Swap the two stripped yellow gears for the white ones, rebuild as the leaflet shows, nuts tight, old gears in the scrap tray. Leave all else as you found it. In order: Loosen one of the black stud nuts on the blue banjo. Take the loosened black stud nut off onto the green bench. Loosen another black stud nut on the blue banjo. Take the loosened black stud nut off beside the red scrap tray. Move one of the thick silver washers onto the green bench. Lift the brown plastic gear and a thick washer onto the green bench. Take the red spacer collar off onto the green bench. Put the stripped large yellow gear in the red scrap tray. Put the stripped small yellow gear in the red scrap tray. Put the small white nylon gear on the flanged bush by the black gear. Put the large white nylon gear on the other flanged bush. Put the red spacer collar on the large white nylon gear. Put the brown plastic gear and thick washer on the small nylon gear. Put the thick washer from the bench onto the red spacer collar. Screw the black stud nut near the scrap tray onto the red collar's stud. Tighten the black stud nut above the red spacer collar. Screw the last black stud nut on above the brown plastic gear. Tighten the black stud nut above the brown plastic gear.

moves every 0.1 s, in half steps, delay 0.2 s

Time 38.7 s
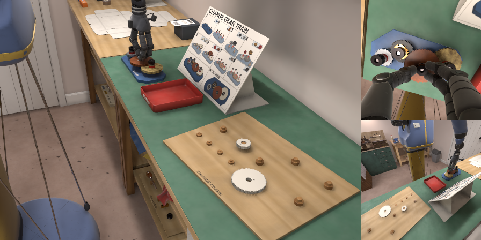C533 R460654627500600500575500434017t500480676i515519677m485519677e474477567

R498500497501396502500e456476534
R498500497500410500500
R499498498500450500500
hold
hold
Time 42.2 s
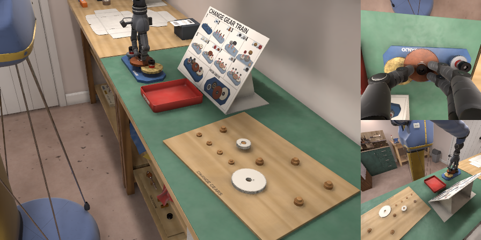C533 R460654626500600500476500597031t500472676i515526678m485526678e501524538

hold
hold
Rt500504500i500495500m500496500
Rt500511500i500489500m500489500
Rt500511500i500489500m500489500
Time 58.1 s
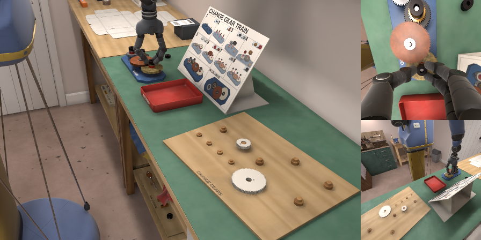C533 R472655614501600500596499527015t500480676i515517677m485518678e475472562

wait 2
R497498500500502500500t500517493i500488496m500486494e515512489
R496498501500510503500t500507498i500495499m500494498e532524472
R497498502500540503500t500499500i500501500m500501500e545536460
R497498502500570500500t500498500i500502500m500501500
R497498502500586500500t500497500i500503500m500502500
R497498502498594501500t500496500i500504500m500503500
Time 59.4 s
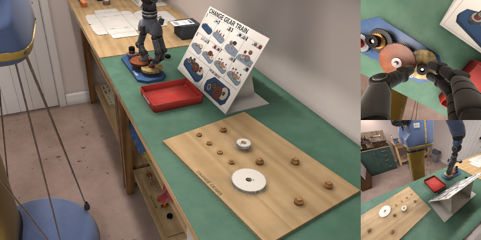C533 R472655615500600500565501424031t500472676i515526678m485526678e491487545

R498500501500598500500
R498498501500598500500e523540474
R498498501497598500500
R501498502497598500500
R498500501500600500500e520546473
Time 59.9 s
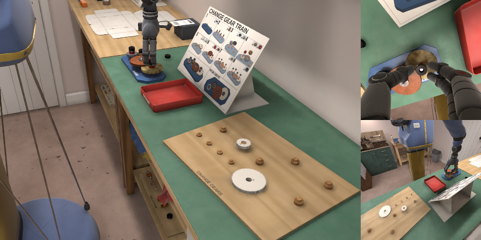C533 R472655615500600501476500403032t500472676i515526678m485527678e498498537

R500498500500598500500
R500498500498598501500
R498498501498598501500e513542483
R498498501497598500500
R496498501497598500500e511542485
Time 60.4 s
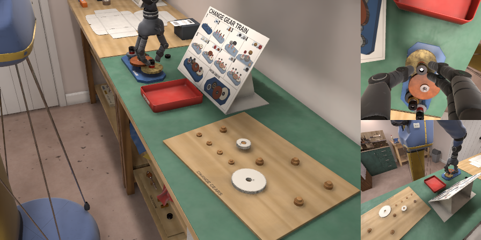C533 R473655614499600501407500464032t500472676i515526678m485527678e503509529

R496498501500598500500e510538480
R497498500500596500500
R497498500498596501500
R497498500498596501500e506536488
R497500500498592501500e505524489
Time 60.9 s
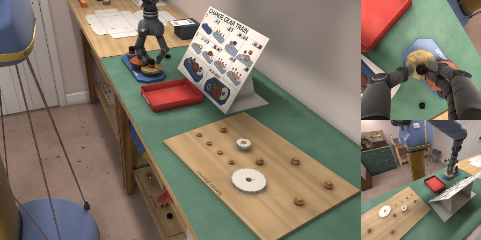C533 R472655614500600501416500554032t500472676i515526678m485527678e506520524

R496500501498586501500e503514493
R496498501497584500500
R497494502499588498500e507526493
R496498501500592500500
R496500501500594500500
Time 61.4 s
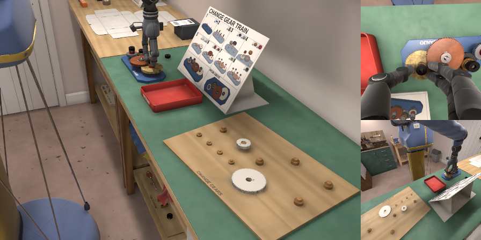C533 R472655614500600500487500599032t500472676i515526678m485527678e506526522

R496500501498594501500e503532493
R497498502498582501500
R497498502500544500500
R497498502500512500500
hold
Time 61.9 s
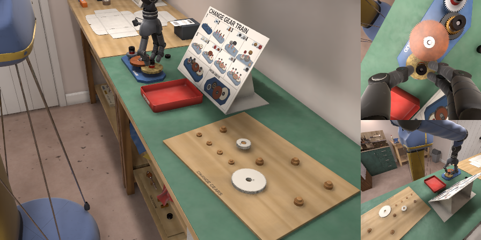C533 R472655614500600500564500577032t500472676i515526678m485527678e507533520

hold
Rt500505500i500495500m500494500
R498498501499492498500t500511500i500489500m500488500
R498498501500460497500t500511500i500489500m500489500
R498498501502426499500t500501499i500499499m500499499
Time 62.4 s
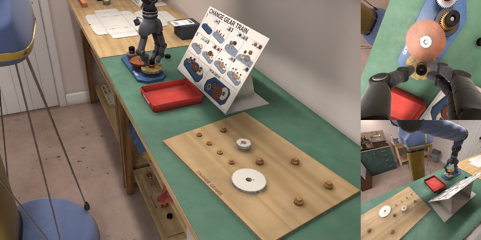C533 R472655614500600500563500578022t500477676i515522678m485521678e507533520

R500500500500408500500t500505497i500500498m500498497e497468510
R501500502500404500500t500509495i500496497m500494496
R500496503502406499500i500494498e495466511
R500496503502406499500t500510496i500493498m500494498
R498496504500404500500t500510497
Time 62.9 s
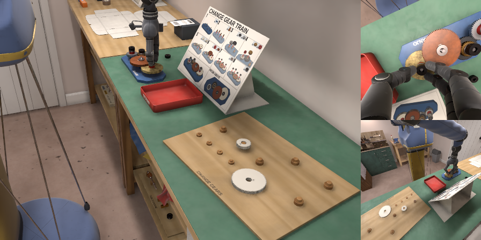C533 R472655614500600500486500599018t500478676i515519677m485518677e506525523

R498496504500406500500m500494499e493466515
R500496503502406499500
R498496504502404499500e492464516
R498498504500406500500
R498498504500406500500e490464517
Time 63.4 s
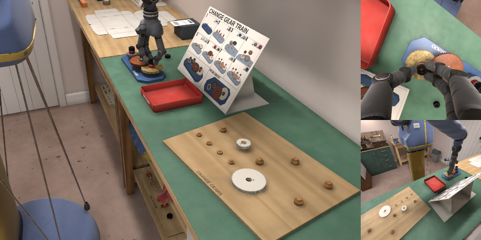C533 R473655614500600500413500549017t500479676i515519677m485518677e504515527

R497498502502404499500
R497498502502402499500
R497498502502402499500e485460523
R497498502502402499500
R497498502500402500500
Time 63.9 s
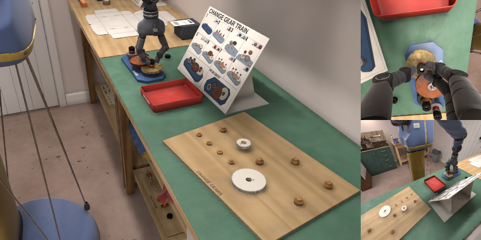C533 R473655615500600500409500459017t500479676i515520677m485518678e501504533

R498498501500402500500
R498498501502402499500e480464527
R498498501502402499500
R498500501502402499500
R498498501502402499500e476464528
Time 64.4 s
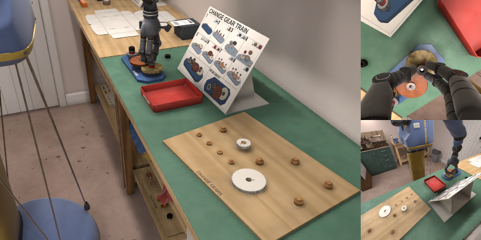C533 R472655615500600500481500402017t500479676i515520677m485518678e495494540

R497498500502402499500
R497500500502402499500
R500500500502402499500e472464530
R500500500502400499500
R500500500502400499500
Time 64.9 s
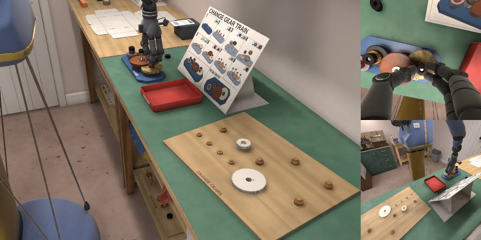C533 R472655615500600500569500427017t500479676i515519677m485518677e488483549

R500500500500402500500e467472533
R500500500500402500500
R500500500502404499500
R500500500502432499500
R498500501500472500500
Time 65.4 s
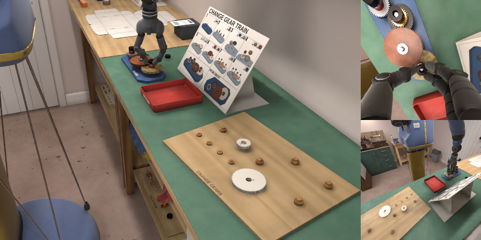C533 R472654614500600500599500514017t500479676i515519677m485517677e478474558

hold
hold
R498498501500500500500
hold
hold
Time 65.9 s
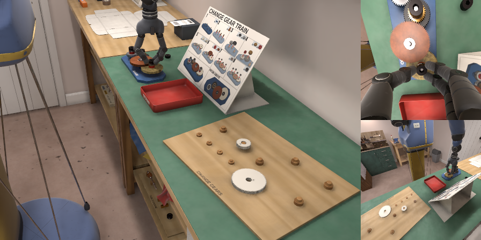C533 R472654614500600500596500527017t500479676i515519677m485517677e477473559

hold
R498498501500500500500
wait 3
R498500501500502500500t500509497i500495499m500496499e511512492
R498500501500510500500t500504499i500498500m500498500e528524477
R500500503500538500500t500499500i500501500m500501500e544536461
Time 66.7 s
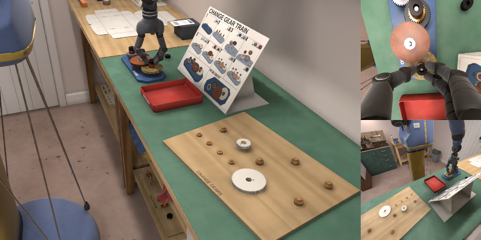C533 R472654614500600500597500526017t500479676i515519677m485518677e478474559

R500500503500570500500t500498500i500502500m500502500
R500500503500586500500t500497500i500503500m500503500
R497500502500594500500t500497500i500504500m500504500
R495498504499598498500
R497498502497600500500m500504500e529538472
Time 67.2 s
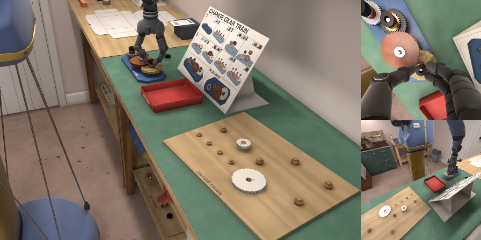C533 R472655615500600500593501463025t500474677i515522677m485521678e488483548

R498498504498600501500t500499500i500502500m500503500
R500498503500598500500t500499500i500502501m500503500
R498498501499598498500i500502501e524540475
R498498501497598500500
R497500502498598501500i500501500e519538479
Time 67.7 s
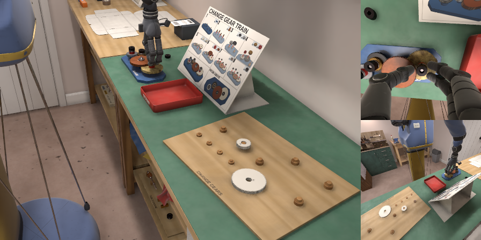C533 R472654615500600500523500403031t500473677i515526678m485526678e496493540

R498498501500598500500
R498498501500598500500
R500498500498598501500
R500500500498598501500e514544482
R498498501497598500500
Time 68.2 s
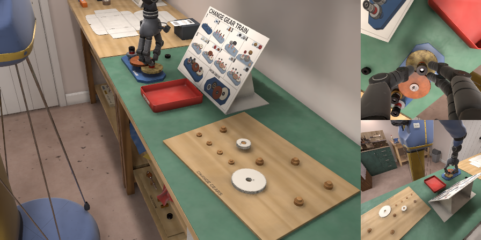C533 R473655615500600500434500425031t500473677i515526678m485526678e501505532

R498498501497600500500
R497498500500598500500e512540479
R497498500500598500500
R496498498498598501500
R497500500498596501500e508538484
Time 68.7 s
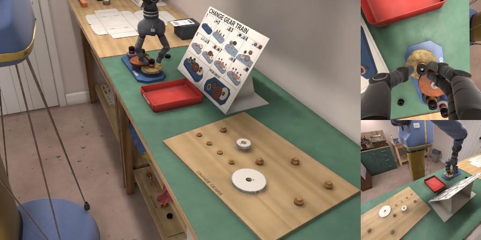C533 R473654614500600501401500510031t500473677i515526678m485526678e505515526

R496500501498592501500
R496498501497586500500e504528495
R496498501497586500500e502512499
R496498501500590500500
R496498501500592500500e505528486
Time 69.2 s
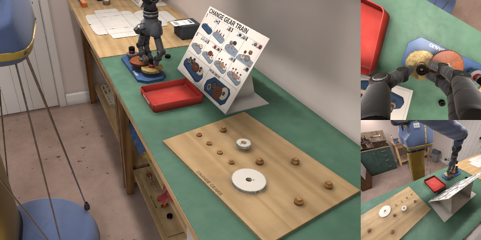C533 R472655614500600500445500583031t500473677i515526678m485526678e506523523

R496496501498594501500
R494500502498594501500
R497500502500594500500
R497498502500594500500e503528493
R496498501498582501500
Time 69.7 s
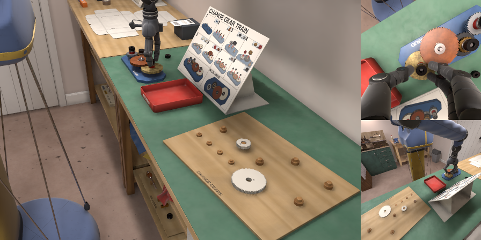C533 R472655614500600500531500595031t500473677i515526678m485526678e507532520

R494498502500546500500
R498496501499514498500
R498498501
hold
hold
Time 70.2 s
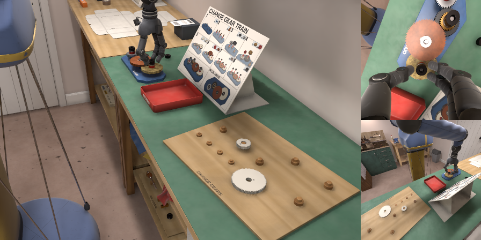C533 R472654614500600500565500576031t500473677i515526678m485526678e507535520

Rt500502500i500498500m500499500e500488503
R498498501500492500500t500510500i500490500m500490500e499478506
R498498501500458500500t500512500i500488500m500489500
R497500500502424499500t500501500i500500499m500501500e500472503
R500498500502410499500t500502498i500501499m500502499
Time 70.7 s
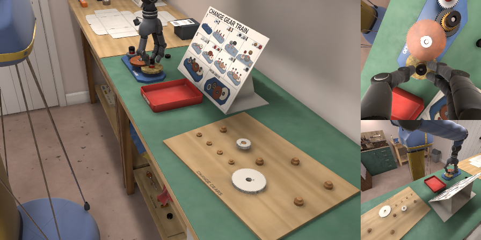C533 R472655614500600500554500584019t500478677i515519678m485520678e507531521

R500498503500406500500t500507496i500498498m500498498
R500496503500406500500t500510496i500494498m500494498e495468514
R500496503502406499500t500509496m500495498
R500496503502406499500t500511496i500493498m500494498e494466512
R500496503502406499500
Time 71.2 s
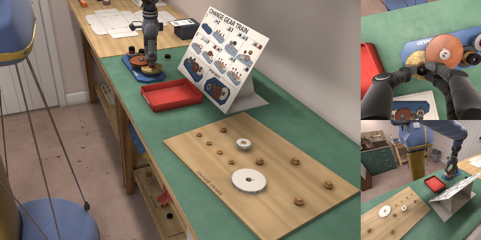C533 R472655614500600500468500595018t500479676i515519677m485519677e506522524

R499496506502406499500e492468516
R499496506500404500500
R498496504500402500500e488460521
R498496504502402499500
R496496505502402499500
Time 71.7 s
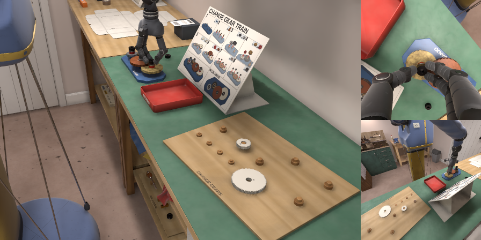C533 R473655614500600500405500531017t500480676i515519677m485519677e503511529

R495498504502402499500e485462523
R495498504502402499500
R495498504500402500500
R497496502500400500500e482464526
R496498501502402499500
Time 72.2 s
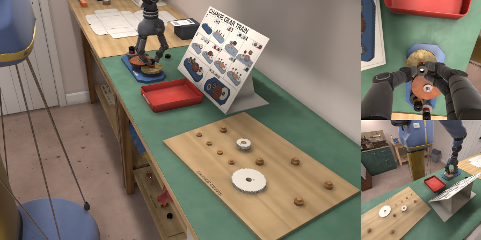C533 R473655615500600500419500441017t500480676i515519677m485519677e499500535

R496498501502402499500
R496498501502400499500e479464525
R496498501502402499500
R496498501500402500500e473464532
R497498500500402500500
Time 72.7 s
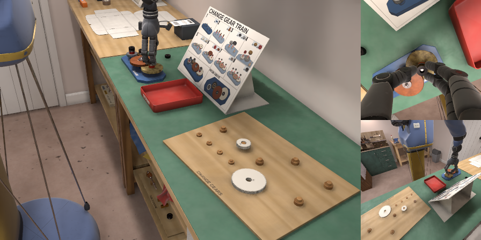C533 R472654615500600500502500400017t500480676i515519677m485519677e493489543

R497498500502402499500
R496498498502402499500e471468531
R498498497500402500500
R499498498500402500500
R499498498503402500500e468472531
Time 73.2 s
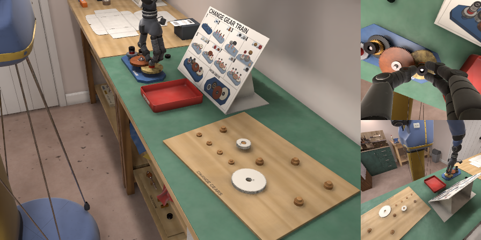C533 R472654615500600500583500444017t500480676i515519677m485519677e484479553

R500498497503402500500
R500498497500406500500
R502500499500436500500
R500500500500476500500
hold
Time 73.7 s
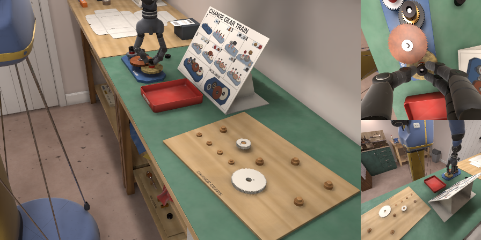C533 R472654614500600500597500524017t500480676i515519677m485519677e475472561

hold
Rt500506498i500496499m500497499
R500498500500508500500t500501500i500499500m500499500e525518477
R500498500500538500500t500499500i500501500m500501500e547534456
R498498501500568500500t500498500i500503500m500503500
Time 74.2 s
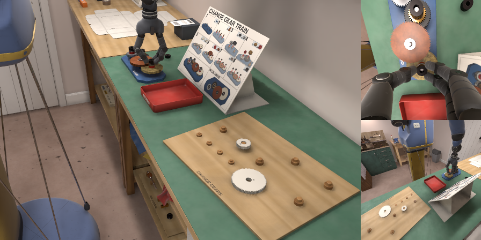C533 R472654614500600500597500524018t500479676i515519677m485519677e477473559

R500498503500584500500t500497500i500504500m500504500
R500498503499594498500i500504500m500504500
R498498504497600500500t500498499m500501500
R496498505498600501500i500501500e532540469
R497498502500600500500t500498500i500501500m500501500
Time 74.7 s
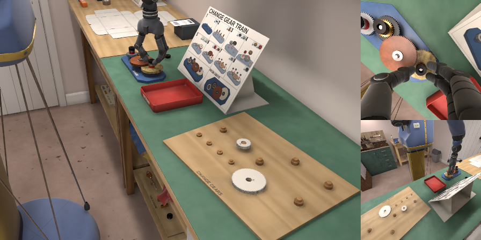C533 R472654615500600500584500447026t500475676i515524677m485523677e488483548

R498498501499600498500i500502501m500502501
R498498501498598501500m500503501e526540474
R497498502498596501500
R498498501500596500500t500499501i500501500
R498498501499596498500e523542474
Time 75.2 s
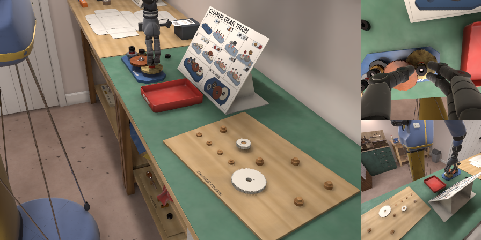C533 R472654615500600500505500400030t500473676i515526678m485526678e495493540

R498498501497598500500t500499500
R497498502498598501500e518542480
R501498502500596500500
R500498500500596500500e515542479
R497498500498596501500
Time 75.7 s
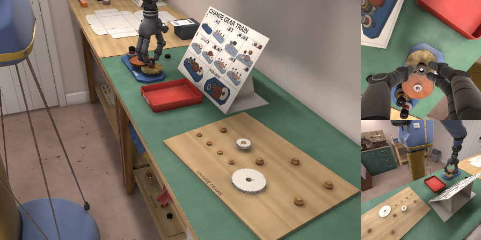C533 R473654615500600501423500437032t500472676i515526678m485526678e501504532

R497498500498596501500e511540485
R498498501497598500500
R497498502498598501500
R497498500500596500500e510540480
R496498498499590498500
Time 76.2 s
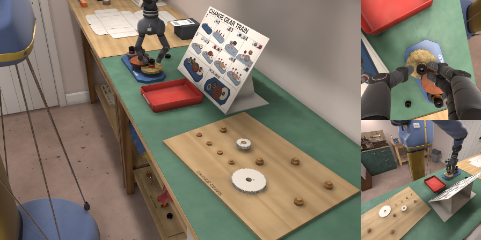C533 R473654614499600500403499526032t500472676i515526678m485526678e504515526

R496498501498558501500
R497500502498522501500
R497498502
hold
Rt500503500i500496500m500498500
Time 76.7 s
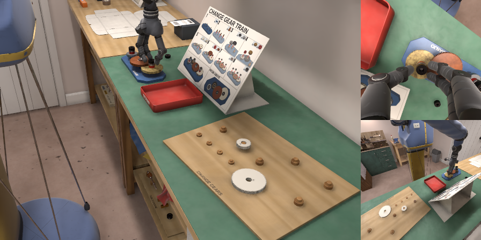C533 R472654614500600500424500565032t500472676i515526678m485526678e505520524

Rt500511500i500488500m500489500
Rt500512500
R498498501t500501500i500498500m500499500
Rt500503498i500498498m500501499
Rt500508496i500494497m500497498
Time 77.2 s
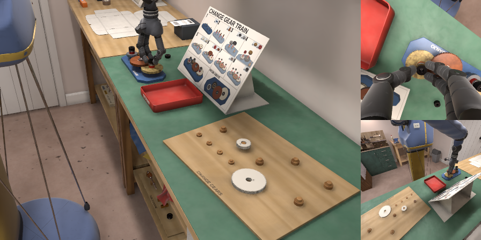C533 R472654614500600500424500565019t500478677i515520679m485519678e505520524

R497498502500494500500t500507497i500495497
R497498502502462499500t500504498i500496498m500498499e496484508
R498496504502424499500t500505498i500495498m500498499
R498496504502406499500t500506497
R498498504502404499500t500507497i500494498m500497499e490464517
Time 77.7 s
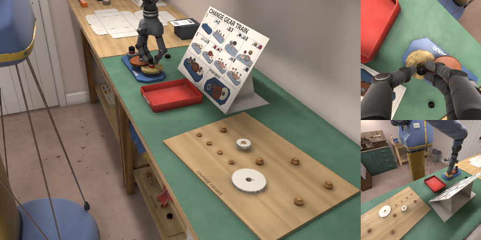C533 R473654614500600500408500540018t500478676i515519677m485519677e505516526

R498496504500402497500t500509497m500496499
R497496502500402497500i500493498
R497496502500404500500t500509497i500492497m500495498e487464519
R497496502500404500500t500510497m500494498
R497496502502402499500i500492498
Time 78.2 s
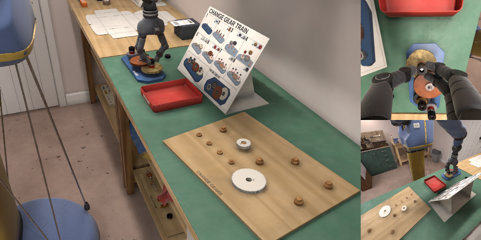C533 R473654615500600500413500450017t500479676i515519677m485518677e501505532

R496496501502402499500e484464522
R496498501500404500500
R496498501500404500500
R496498501502404499500e479464525
R497498500502402499500
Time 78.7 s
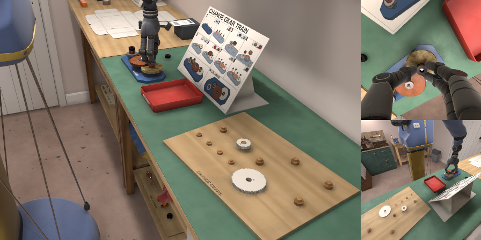C533 R472654615500600500489500401017t500479676i515519678m485518677e497495538

R497498500502404499500
R497498500500402500500e476466528
R497498500500400500500
R497496500502400499500
R499496498502400499500e469466529
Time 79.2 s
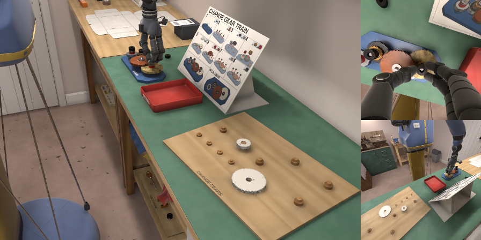C533 R472654615500600500575500434017t500479676i515519678m485518677e489484547

R499496498500398500500
R499496498500398500500
R499498498500414500500e471476528
R498498501500456500500
R498498501500488500500
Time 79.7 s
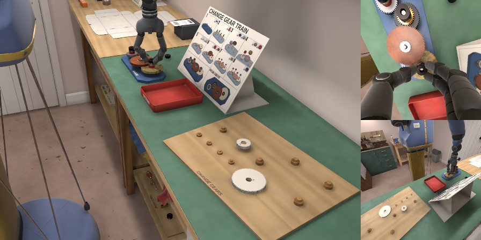C533 R472653614500600500598500521017t500479676i515519678m485518677e480475556

hold
hold
R497486500e509498486
R496474498e516496474
R492470489500506500500e525500460
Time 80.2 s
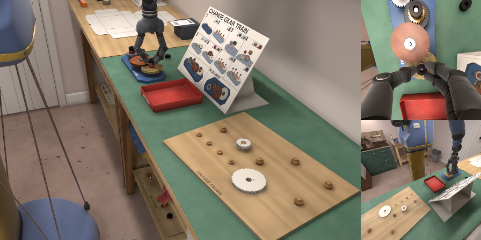C533 R472653614500600500597500526017t500479676i515519678m485518677e480474555

R484472475500512500500e538512443
R472480454500516500500e542518435
R459492433500520500500e533512444
R451502419500524500500e528512450
R447512413498526501500e548548430
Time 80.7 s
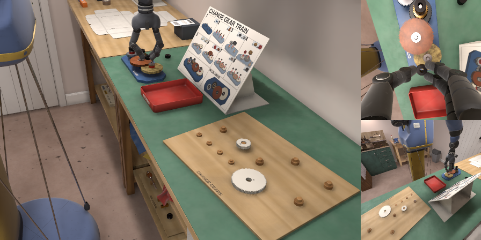C533 R466647604500600501599500514017t500479676i515519678m485518677e488475541

R453534425498526501500e567596419
R465554444500524500500e556606445
R478564466500520500500e545610463
R485562486497516500500e542620462
R491552494497512500500e531612465
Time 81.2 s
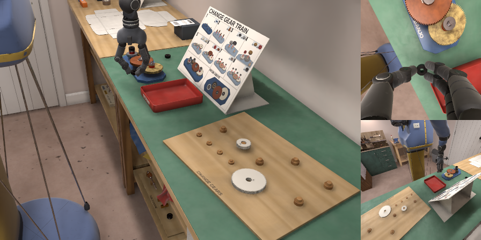C533 R455658586500600501600500491017t500479676i515519678m485518677e502497524

R494540499499508498500e518574480
R496528501e508536494
R497518502500502500500e503518500
hold
R498500501
